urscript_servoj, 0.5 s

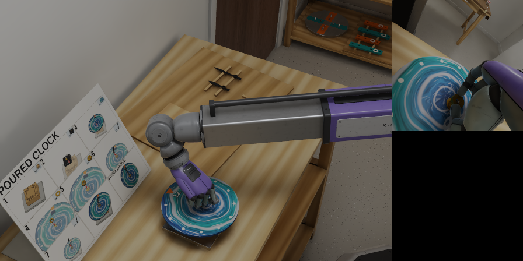R joints -16 84 261 24 -111 -137, 652 236 79, 1 0 -100, -91 40 -1, 1, tips 18 32 104, 19 63 104, 6 33 75, -8 29 67, -17 31 59. Torso joints 664. Base. Camera 390 1247 1369, 18 -69 -70, -96 -27 1
servoj([-0.2812, 1.4590, 0.261, 0.4223, -1.9424, -2.3875])
rq_move(252)
set_thumb([0.018, 0.032, 0.104])
set_index([0.019, 0.063, 0.104])
set_middle([0.006, 0.033, 0.075])
set_ring([-0.008, 0.029, 0.067])
set_little([-0.017, 0.031, 0.059])
set_torso([0.664])
set_base([0.000, 0.000, 0.0000])

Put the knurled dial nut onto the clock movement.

servoj([-0.2805, 1.4506, 0.262, 0.4205, -1.9346, -2.3920])
rq_move(255)
set_thumb([0.018, 0.035, 0.102])
set_index([0.019, 0.060, 0.103])
set_ring([-0.008, 0.029, 0.065])
set_little([-0.017, 0.031, 0.061])
